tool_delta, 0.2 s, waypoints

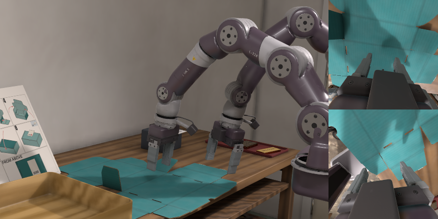R 196 438 1498, -15 99 9, -57 -16 80, 94. L 6 441 1467, -10 99 8, 59 -1 81, 64. Base. Camera 503, 1 18 98, 100 -5 0

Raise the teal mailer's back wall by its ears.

R508549499503505541500 L521457473495502498488 B500500500
